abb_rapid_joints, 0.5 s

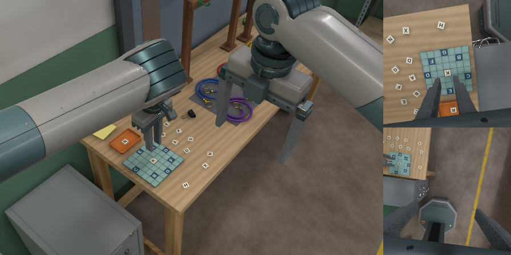R joints 109 22 -85 98 109 -100 78, 561 -57 487, 0 0 -100, 0 -100 0, 128. L joints 100 -19 141 83 70 45 38, 665 296 101, 0 0 -100, -100 0 0, 28. Torso joints 829. Camera 121 -224 989, 56 39 -73, 62 -78 6
T_ROB_R: MoveAbsJ [109.0,22.4,-84.6,97.7,109.2,-99.8,77.9], vmax, fine, tool0;
T_ROB_R: g_MoveTo 128.0;
T_ROB_L: MoveAbsJ [99.8,-18.7,140.6,83.0,69.9,45.1,38.2], vmax, fine, tool0;
T_ROB_L: g_MoveTo 28.0;
Set_torso [829.4];

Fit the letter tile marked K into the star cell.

T_ROB_L: MoveAbsJ [100.6,-19.0,140.2,83.4,69.4,46.0,38.4], vmax, fine, tool0;
